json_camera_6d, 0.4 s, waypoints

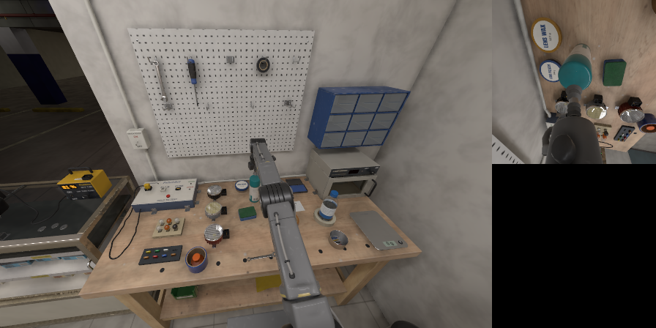R 52 56 930, -2 73 68, 36 64 -68, 40. Base. Camera 778, 0 -83 -56
{"arm": {"position": [0.052, 0.056, 0.930], "rotation": [0.932, -0.232, 0.279, 0.363, 0.638, -0.679], "gripper": 0.040}, "base": [0.000, 0.000, 0.000]}

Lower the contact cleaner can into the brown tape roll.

{"arm": {"position": [0.052, 0.080, 0.952], "rotation": [0.932, -0.233, 0.279, 0.363, 0.639, -0.678], "gripper": 0.000}, "base": [0.000, 0.000, 0.000]}
